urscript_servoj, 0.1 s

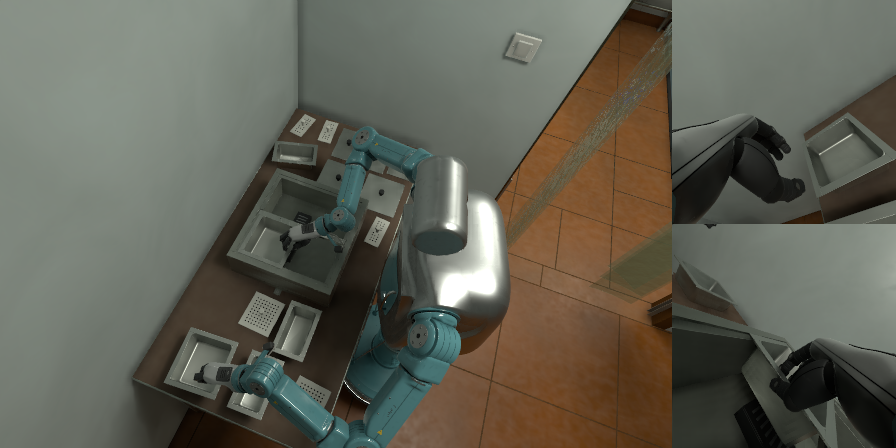R joints 62 49 -98 125 -12 -66 92, 461 -132 109, 39 9 -92, 89 20 40, 0, tips 25 48 119, 24 59 123, 4 51 116. L joints 39 50 -26 105 36 -67 31, 576 337 208, 20 0 -98, -98 0 -20, 41, tips 15 -19 124, 21 -75 126, 4 -75 125. Torso joints 334. Base. Camera 322 548 1426, -1 -52 -86, -99 -11 7
servoj([1.0759, 0.8467, -1.7084, 2.1792, -0.2091, -1.1559, 1.6002]) # right
rq_move(255) # right
set_thumb([0.025, 0.048, 0.119]) # right
set_index([0.024, 0.059, 0.123]) # right
set_middle([0.004, 0.051, 0.116]) # right
servoj([0.6774, 0.8699, -0.4506, 1.8312, 0.6260, -1.1720, 0.5335]) # left
rq_move(146) # left
set_thumb([0.015, -0.019, 0.124]) # left
set_index([0.021, -0.075, 0.126]) # left
set_middle([0.004, -0.075, 0.125]) # left
set_torso([0.334])
set_base([0.000, 0.000, 0.0000])

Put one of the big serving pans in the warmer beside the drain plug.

servoj([1.0772, 0.8360, -1.7027, 2.1521, -0.2007, -1.1384, 1.5993]) # right
set_thumb([0.015, 0.076, 0.100]) # right
set_index([0.020, 0.038, 0.112]) # right
set_middle([0.006, 0.038, 0.107]) # right
servoj([0.6780, 0.8694, -0.4510, 1.8296, 0.6262, -1.1714, 0.5327]) # left
set_index([0.021, -0.074, 0.125]) # left
set_base([0.000, 0.000, 0.0002])
